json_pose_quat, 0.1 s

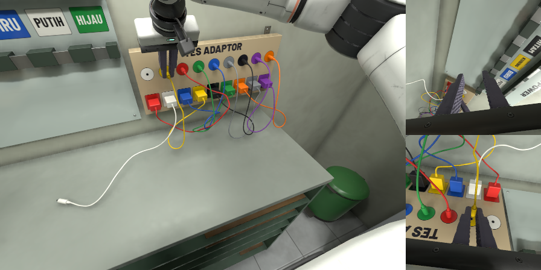R 654 -124 278, 55 -1 -83, 3 100 0, 11. L 488 360 246, 86 -50 -12, 37 45 81, 40. Base. Head -22 43. Camera 147 -31 495, 68 -27 -68, -38 -93 0
{"right": {"position": [0.654, -0.124, 0.278], "rotation": [0.289, 0.013, 0.957, -0.002], "gripper": 0.011}, "left": {"position": [0.488, 0.360, 0.246], "rotation": [0.648, 0.505, 0.552, 0.141], "gripper": 0.040}, "base": [0.000, 0.000, 0.000], "head": [-0.385, 0.752]}

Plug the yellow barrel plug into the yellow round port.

{"right": {"position": [0.663, -0.124, 0.272], "rotation": [0.291, 0.014, 0.957, -0.003], "gripper": 0.000}, "head": [-0.384, 0.752]}
